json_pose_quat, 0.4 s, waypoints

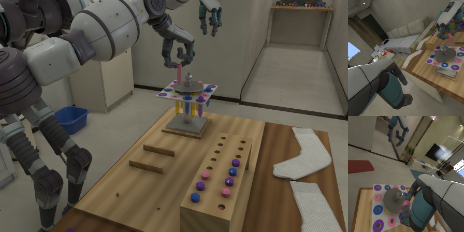R 694 115 279, 2 2 -100, 56 83 3, 6, tips 24 39 133, 27 74 135, 9 56 79. L 672 483 346, 1 0 -100, -91 42 0, 17, tips 22 -32 153, 23 -85 155, 9 -54 93. Base. Camera 1095 -751 571, -39 80 -45, 90 44 -1
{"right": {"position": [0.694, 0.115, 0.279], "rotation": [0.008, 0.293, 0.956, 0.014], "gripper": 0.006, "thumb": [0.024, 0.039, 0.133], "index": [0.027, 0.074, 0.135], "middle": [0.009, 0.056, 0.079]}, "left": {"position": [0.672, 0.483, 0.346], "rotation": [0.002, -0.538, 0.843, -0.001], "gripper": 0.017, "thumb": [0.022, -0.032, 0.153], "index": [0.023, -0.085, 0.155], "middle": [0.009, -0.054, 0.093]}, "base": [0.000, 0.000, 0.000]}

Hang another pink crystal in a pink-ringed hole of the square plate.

{"right": {"position": [0.632, 0.187, 0.266], "rotation": [0.003, 0.279, 0.960, 0.017], "gripper": 0.000, "thumb": [0.025, 0.045, 0.131], "index": [0.028, 0.068, 0.133], "middle": [0.009, 0.055, 0.080]}, "left": {"rotation": [0.003, -0.538, 0.843, -0.002]}}
